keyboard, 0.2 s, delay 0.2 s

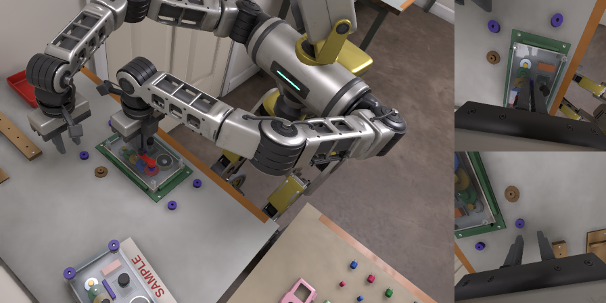R -241 694 506, 0 100 0, -63 0 -77, 29. L -82 683 517, 0 100 0, 64 0 77, 6. Base. Camera 737, 15 78 60, 98 -18 0

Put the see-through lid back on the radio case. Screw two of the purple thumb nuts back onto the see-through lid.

L> s1 z15
